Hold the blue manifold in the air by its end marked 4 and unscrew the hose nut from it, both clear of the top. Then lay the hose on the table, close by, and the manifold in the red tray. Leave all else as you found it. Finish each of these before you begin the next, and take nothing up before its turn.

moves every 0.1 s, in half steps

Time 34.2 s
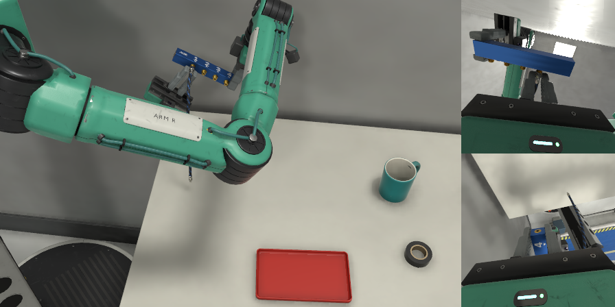C549 R502734505458591498488492401025e504695416 L478720501558418499419443516012e354751505

L500498498500502502511
L500498500503502522500e468504499
L500500502505504546500
L494502502508506564500
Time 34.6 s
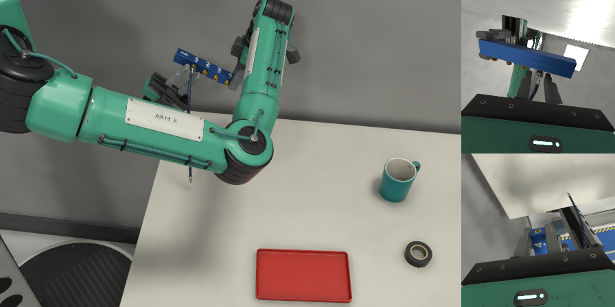C549 R502735506458591498488492401025e504695416 L479720501571430497431429516023e347752506

L492502500510506572500
L494504502510506576500
L498506502510506576500
L498506502508506574500
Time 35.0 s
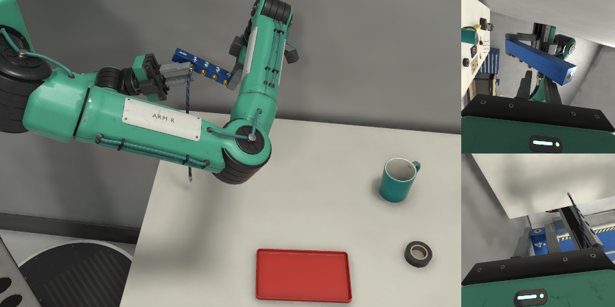C549 R501734506458591498488492401025e504695416 L479721501597478488479403511023e336753519

L496506500508504574500
L494504500510506574500e578486580
L492504500510506576500
L492504500510506578500e631472549
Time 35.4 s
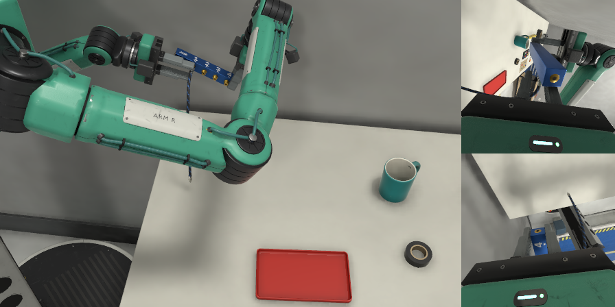C549 R502735506458591498488492401025e504695416 L478722501593533485534406503023e351750534

L492504498508506580500e647460532
L492502498508506582500e654448514
L492500498508508580500
L490498498508506566500
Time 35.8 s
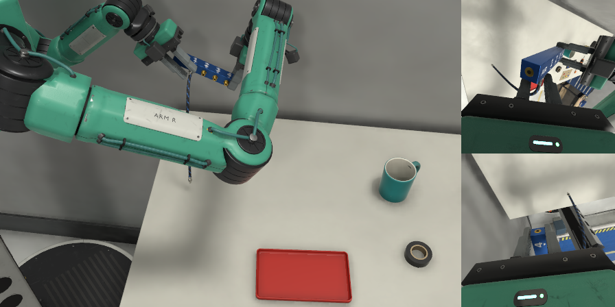C549 R502735506458591498488492401025e504695416 L477723501558580485580441494023e382740538

L492496500505504548500e584452504
L492498500503502526500e546468513
L494498502
L494498500500500502500
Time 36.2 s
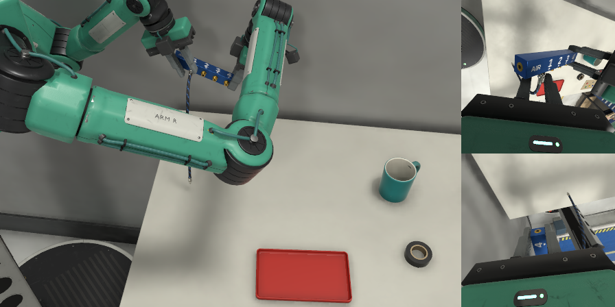C549 R502735506459591498488492401025e504695416 L476723501538591487591460491023e392734538

L496498500
hold
hold
L502500498500500496500
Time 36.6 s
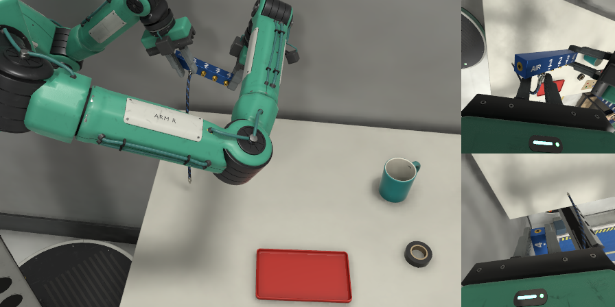C549 R502735505459591498488492401025e504695416 L476723501538592487592461491023e393733538

L508502498500500492500
hold
L498500500500500498477
hold
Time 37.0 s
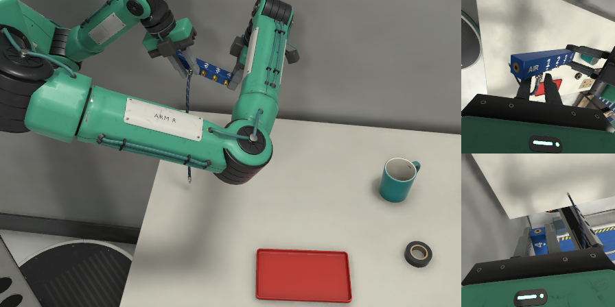C549 R502735506458591498488492401025e504695416 L478723501541590487590458491020e392734538

hold
hold
L496498500500500498500
L498496500498498486500
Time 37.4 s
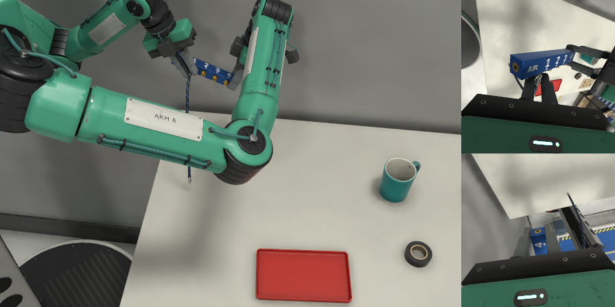C549 R502735506458591498488492401025e504695416 L478724501542590487590457491012e392734538

L498496500495498470500
L500498500493496448500
L500498502492494430500
L500496502492492420500
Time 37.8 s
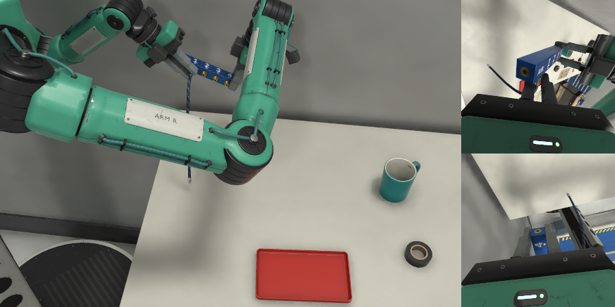C549 R502735506459591498487492401025e504695416 L479723501571569484569428496012e374743540

L502494502490492418500
L502494500490494420500e367532473
L502496500492494424500
L500498500492494426500
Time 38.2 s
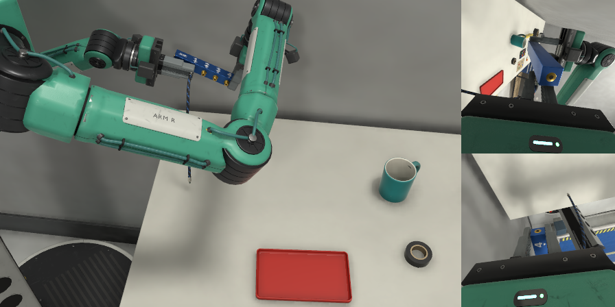C549 R502735506459591498487492401025e504695416 L479722500598516485517402506012e344751533

L500498500492494426500
L500498498490494428500
L498498498490494428500
L498496496490494428500
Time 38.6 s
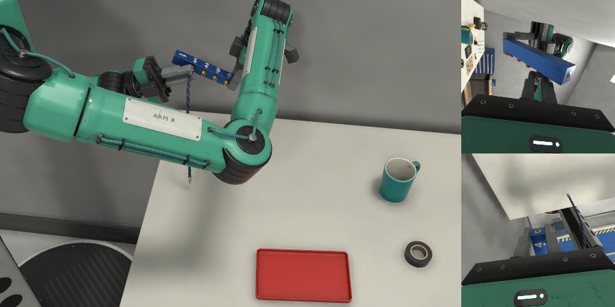C549 R502735505459591498488492401025e504695416 L479721500591460491461409513012e336753511

L498496498490494428500
L498498498493496440500
L498498498495498458500
L496496498495500476500e540496505
